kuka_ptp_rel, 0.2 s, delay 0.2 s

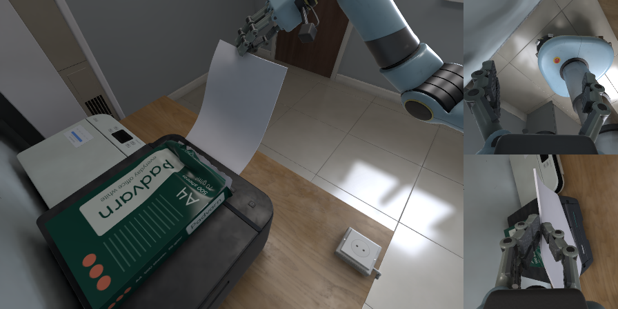R joints 59 67 64 64 -85 47, 538 -723 1236, 76 -5 -65, -62 -32 -71, 3. L joints -12 0 125 0 -111 0, 283 241 759, 0 0 -100, 0 -100 0, 104. Torso joints 440. Camera 586 -201 1471, -1 -65 -76, -100 6 -4

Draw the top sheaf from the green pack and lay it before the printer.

R: PTP_REL {A1 -2.58, A2 0.53, A3 2.92, A4 -4.46, A5 1.05, A6 8.01}
R: GRIP(0.3)
L: PTP_REL {A1 -0.02, A2 -0.04, A3 0.04, A4 -0.05, A5 0.00, A6 -0.03}
